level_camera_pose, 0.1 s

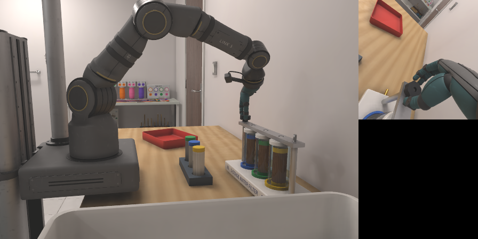R 215 140 945, 0 100 0, 12 0 99, 37, tips 13 13 105, 20 63 105, 5 63 105. Base. Camera 328, 0 16 99, 100 0 0
R554535486500600500512500599037t500500500i500500500m500500500 B500500500

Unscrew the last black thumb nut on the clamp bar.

R554535486500600500565501576038t500499500m500501500
